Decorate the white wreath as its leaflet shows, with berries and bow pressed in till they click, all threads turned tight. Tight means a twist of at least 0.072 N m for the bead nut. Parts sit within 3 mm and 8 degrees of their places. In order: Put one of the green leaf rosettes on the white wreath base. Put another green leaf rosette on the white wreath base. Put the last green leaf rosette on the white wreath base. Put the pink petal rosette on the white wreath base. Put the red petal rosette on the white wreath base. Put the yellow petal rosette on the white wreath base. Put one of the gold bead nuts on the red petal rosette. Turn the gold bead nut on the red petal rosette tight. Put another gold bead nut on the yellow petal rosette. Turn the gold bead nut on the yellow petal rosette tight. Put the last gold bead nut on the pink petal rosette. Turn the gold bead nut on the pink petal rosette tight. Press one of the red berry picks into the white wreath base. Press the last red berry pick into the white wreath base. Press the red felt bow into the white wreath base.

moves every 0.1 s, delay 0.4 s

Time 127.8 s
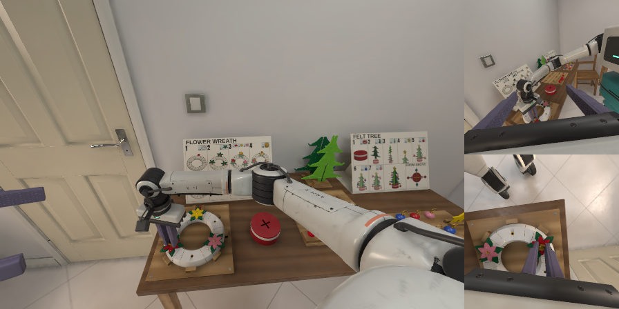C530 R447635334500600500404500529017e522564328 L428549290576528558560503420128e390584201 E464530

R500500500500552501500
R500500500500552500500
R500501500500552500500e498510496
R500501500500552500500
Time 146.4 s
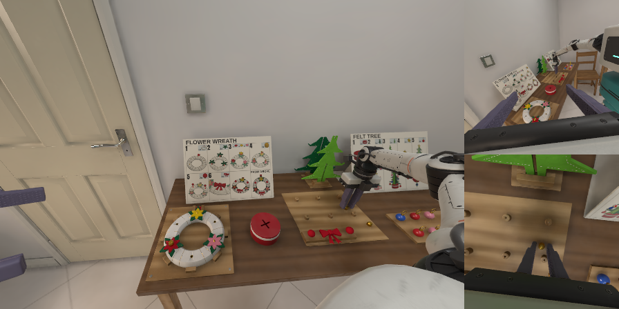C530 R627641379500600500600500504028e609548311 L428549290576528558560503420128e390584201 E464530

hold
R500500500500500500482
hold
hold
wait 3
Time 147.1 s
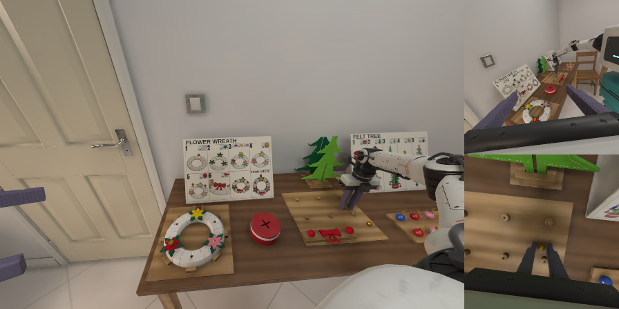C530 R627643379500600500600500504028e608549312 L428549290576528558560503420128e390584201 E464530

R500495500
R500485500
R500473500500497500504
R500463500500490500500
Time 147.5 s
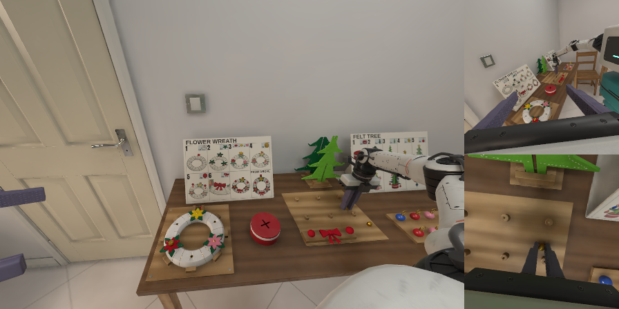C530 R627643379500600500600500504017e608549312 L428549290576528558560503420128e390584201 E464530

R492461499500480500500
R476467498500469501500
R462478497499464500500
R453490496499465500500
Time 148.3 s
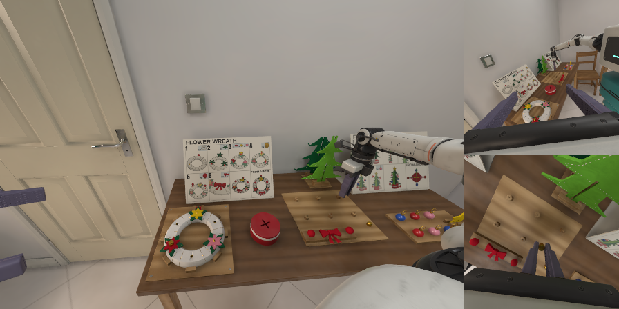C530 R612622378501600500582499558017e614537305 L428549290576528558560503420128e390584201 E464530

R447500496499468500500
R448501496499468500500
R448501496500468501500
R448500496500468501500
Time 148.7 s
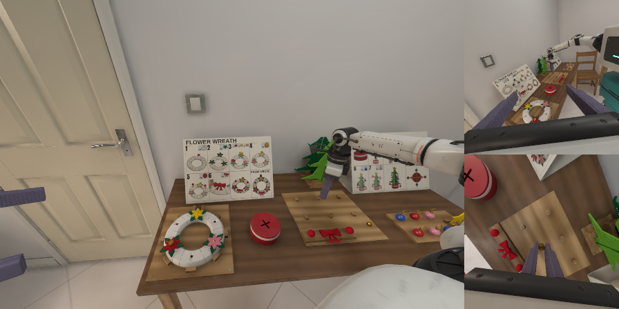C530 R592622377500600501550499587017e614538306 L428549290576528558560503420128e390584201 E464530

R448500496500467500500
R447501496500467500500e478516519
R447501496500468500500e475513520
R448500497500468500500
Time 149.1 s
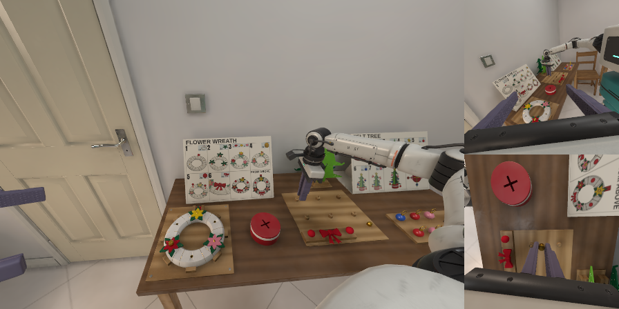C530 R569622375500600500502500600017e609544311 L428549290576528558560503420128e390584201 E464530

R448500496500468501500
R448500496500468501500
R448501496500468500500
R448501496500468500500
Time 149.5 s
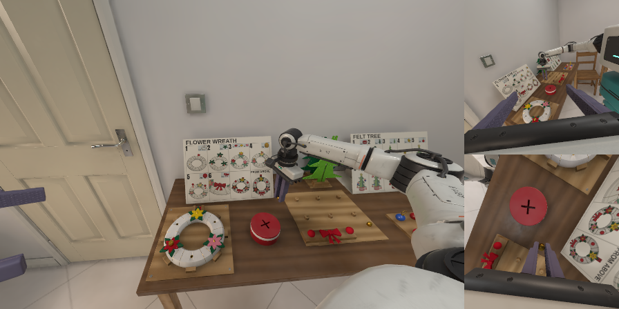C530 R542622373500600500447500585017e596553321 L428549290576528558560503420128e390584201 E464530

R448500496501468500500
R448500496501468500500
R448500496500468500500
R448500496500468500500
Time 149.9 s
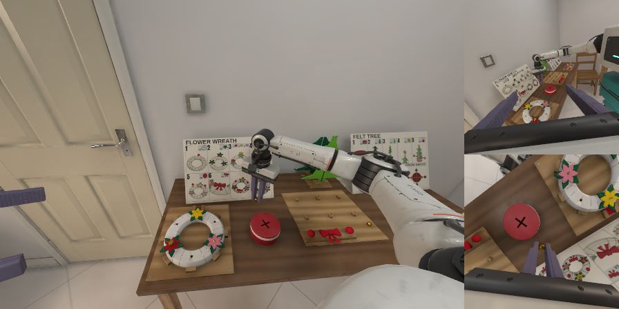C530 R522622372500600499416500555017e585557327 L428549290576528558560503420128e390584201 E464530

R447500496500467501500
R447500496501467501500
R448500496501468501500
R449501496501468500500
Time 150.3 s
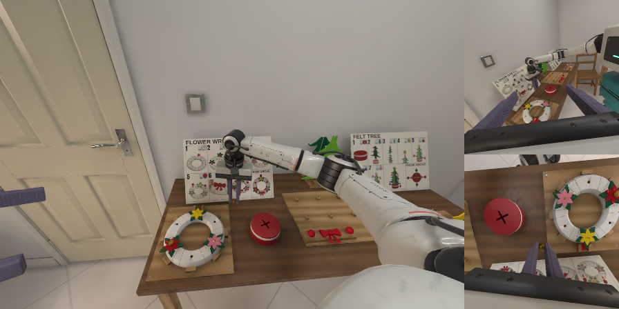C530 R496622370501600499400501502017e561560334 L428549290576528558560503420128e390584201 E464530

R456507497501472500500
R468516498501480501500
R482520499500489501500
R493518500
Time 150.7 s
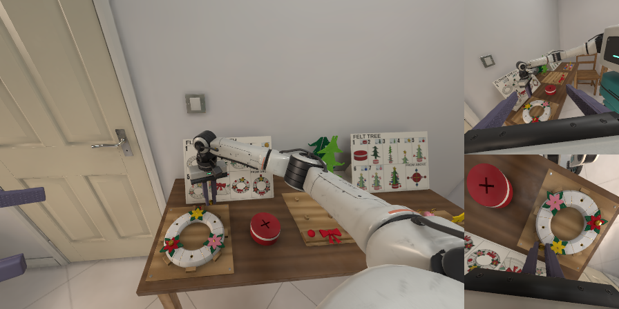C530 R473622368501600499411500454017e539559334 L428549290576528558560503420128e390584201 E464530

R499512501
R500506500
hold
R500500500500499500500
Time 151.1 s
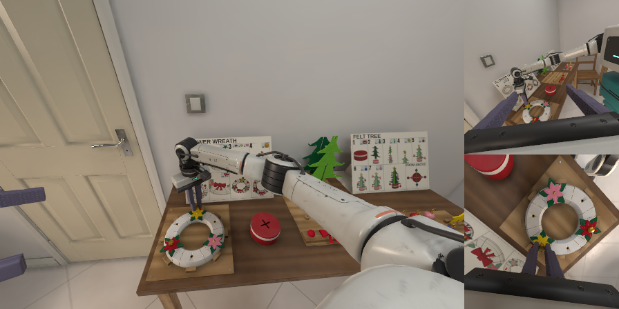C530 R463630367500600499422500437017e529560331 L428549290576528558560503420128e390584201 E464530

hold
hold
R501503500
R501506500
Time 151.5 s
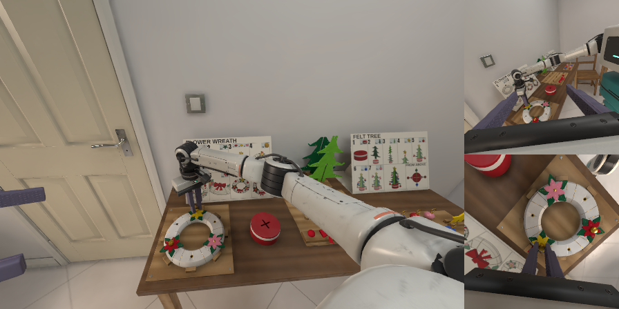C530 R463631367500600500422500437017e529561331 L428549290576528558560503420128e390584201 E464530

R501507500
R500506500
R500505500
R501505500
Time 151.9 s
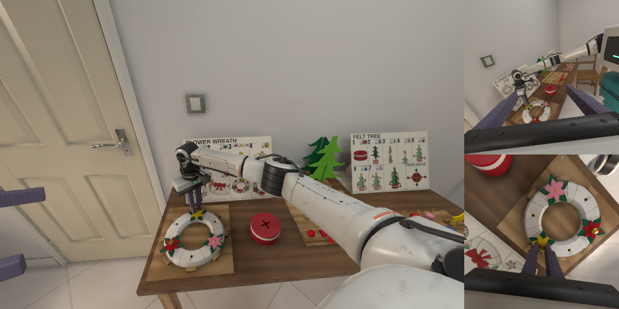C530 R464633367500600500423500436017e529561331 L428549290576528558560503420128e390584201 E464530

hold
hold
R501500500500523500500
R500500500500545500500
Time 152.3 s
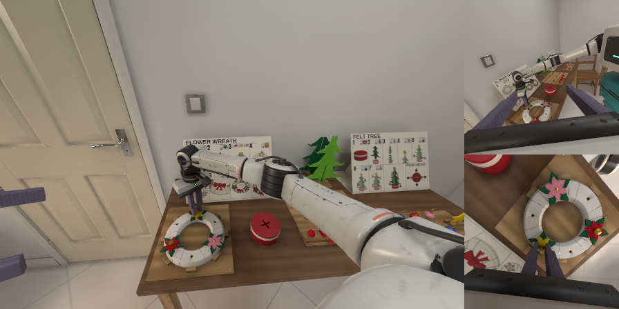C530 R464635367500600500423500436017e529562331 L428549290576528558560503420128e390584201 E464530

R500500500500551499500
R500500500500551499500
R500500500500552500500
R500501500500552500500
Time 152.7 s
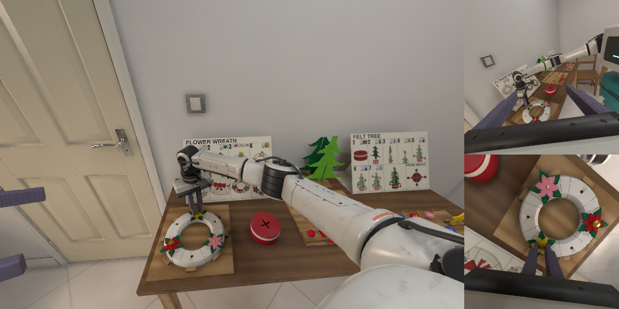C530 R464635367500600500410500457017e529563331 L428549290576528558560503420128e390584201 E464530

R500501500500552500500e501507497
R500501500500552500500
R500501500500552500500
R500501500500552500500
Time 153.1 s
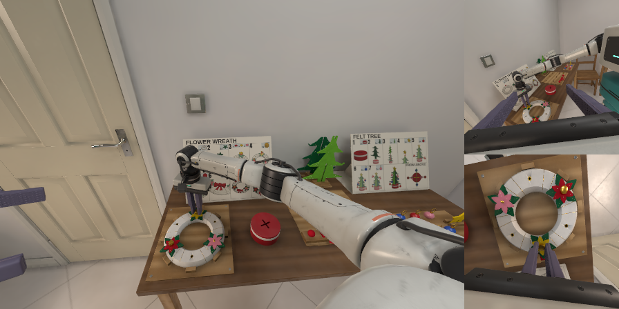C530 R463635367500600500406500533017e528564330 L428549290576528558560503420128e390584201 E464530

R500501501500552500500
R500501501500552500500
R500501501500552500500
R500501501500552500500
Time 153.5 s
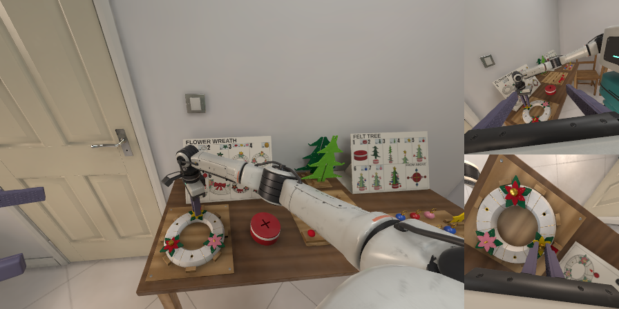C530 R463635367500600500467500594017e528566329 L428549290576528558560503420128e390584201 E464530

R500501501500552500500e498507497
R500501501500552500500
R500501501501552500500
R501501501501552500500
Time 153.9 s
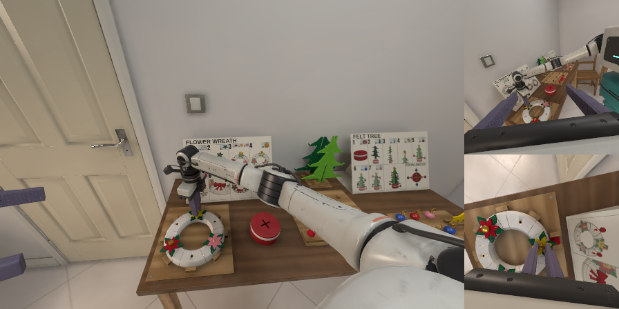C530 R463635368500600499545501589017e527567329 L428549290576528558560503420128e390584201 E464530

R501501501500552500500
R501501501500552500500
R501501501500552500500
R501501500500552500500e496507496
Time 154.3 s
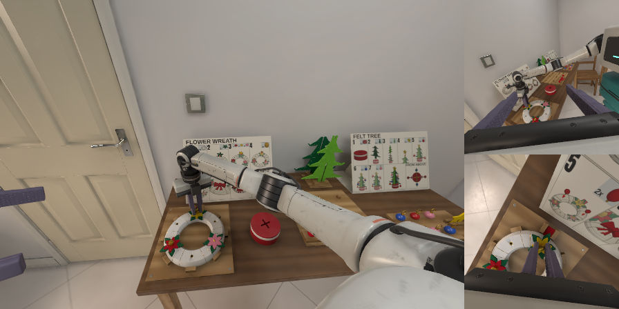C530 R463635368500600500592500540017e527569328 L428549290576528558560503420128e390584201 E464530

R501501500500552499500
R501501500500552500500
R501501500500552500500
R501501500500552500500
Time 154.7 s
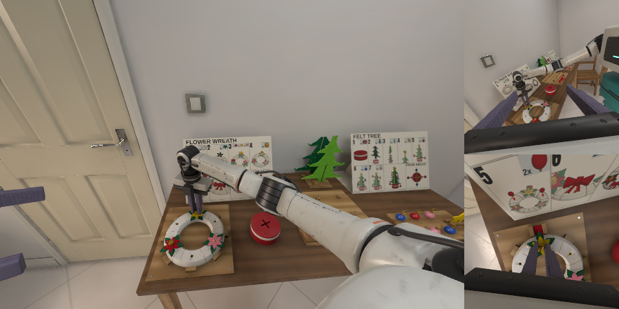C530 R463635368499600500593501462017e527571327 L428549290576528558560503420128e390584201 E464530

R501501500500552500500
R501501500499548500500
R501501500499530500500
R501501500500511499500
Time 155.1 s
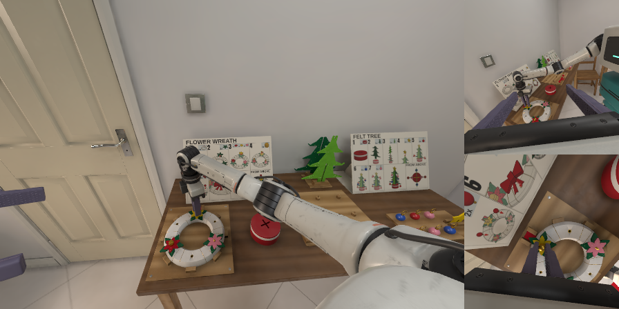C530 R464635368500600501538501407017e525574325 L428549290576528558560503420128e390584201 E464530

hold
hold
R501501500500499500510
R501501500500499500508
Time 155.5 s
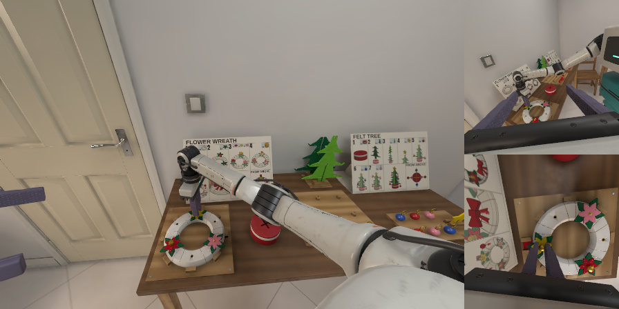C530 R464635368499600500482500402017e524576324 L428549290576528558560503420128e390584201 E464530

hold
hold
hold
hold
R498499500500496500500
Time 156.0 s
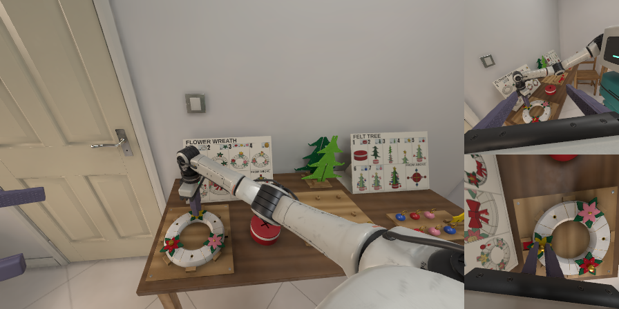C530 R464635367500600500482500402017e524576324 L428549290576528558560503420128e390584201 E464530

R499499500500478500500e499500500
R499500500500458500500
R500500500500449500500
R500499501500448500500
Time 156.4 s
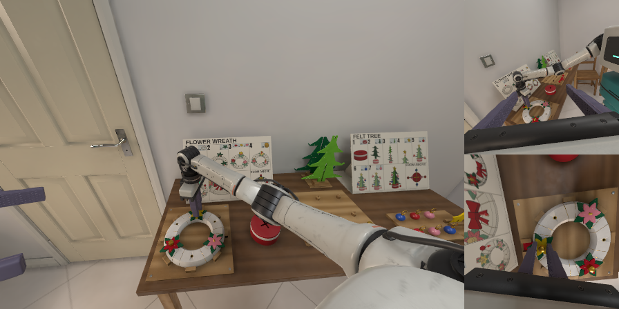C530 R464635367500600500482500402025e524576323 L428549290576528558560503420128e390584201 E464530

R500499500500448500500
R500500500500448500500
R500500500500448500500
R500500500500448500500
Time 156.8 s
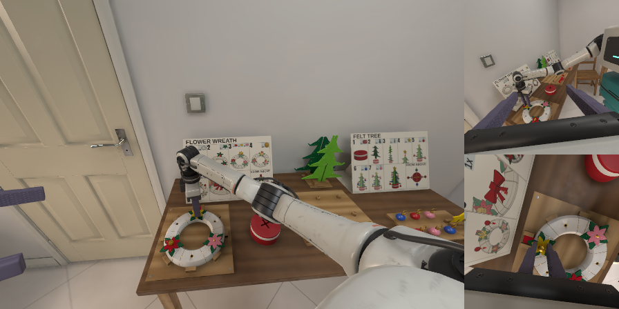C530 R464635367500600500534500406025e525574324 L428549290576528558560503420128e390584201 E464530

R500500500500447501500
R500500500500447501500
R499499500500448500500e500497501
R499499500500448500500
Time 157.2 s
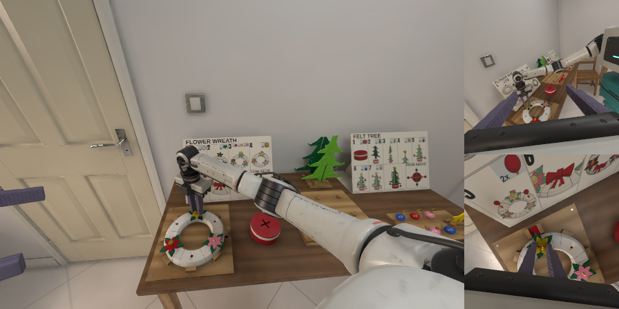C530 R464635367500600500595500468025e527571327 L428549290576528558560503420128e390584201 E464530

R500500500500448500500
R500500500500448500500
R500500500500448500500
R500500501500448500500
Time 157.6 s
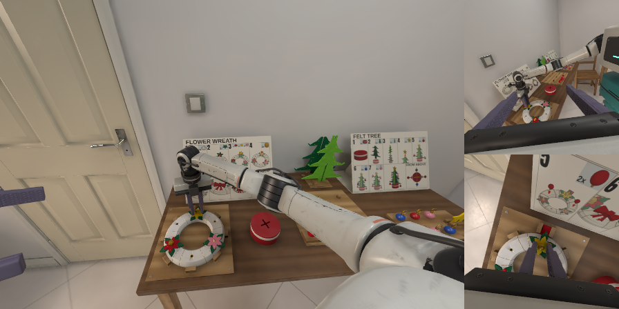C530 R464635368500600500593500537025e527570327 L428549290576528558560503420128e390584201 E464530

R500500500500447500500
R500500500500447500500
R500500500500448500500
R500500500500448500500
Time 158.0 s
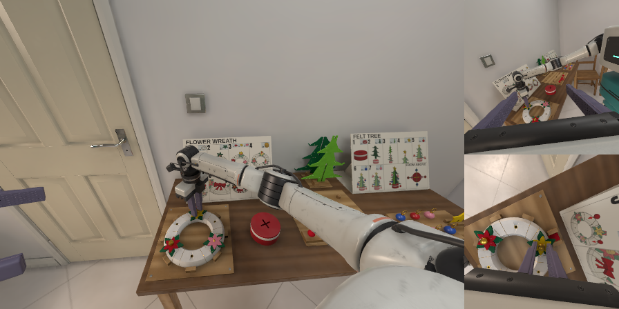C530 R464635368500600500528500596025e528567329 L428549290576528558560503420128e390584201 E464530

R500500500500448500500e498499501
R500499500500448499500
R500500500500448499500
R500500500500448500500
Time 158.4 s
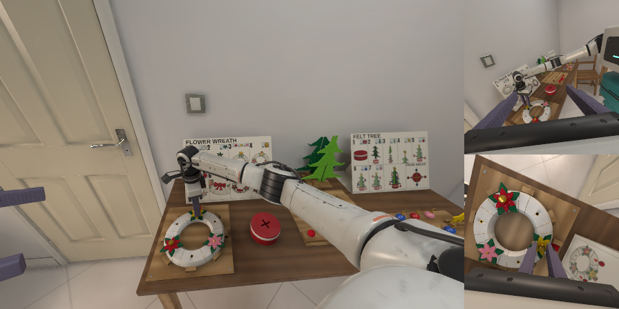C530 R464635368500600500459500591025e529565330 L428549290576528558560503420128e390584201 E464530

R500500500499448500500
R500500500500447500500
R499500500500447500500
R500499500500452500500
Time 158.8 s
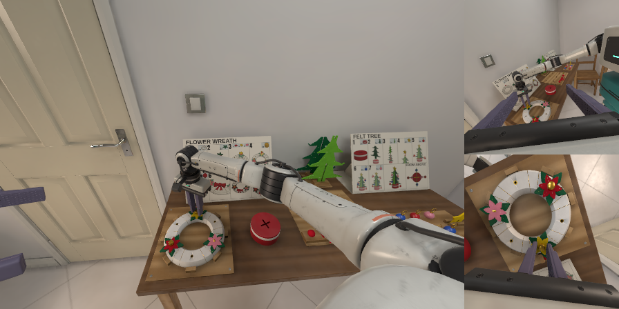C530 R463635368500600500406500534025e528564330 L428549290576528558560503420128e390584201 E464530

R500499500500470500500
hold
hold
R499500500500500500500
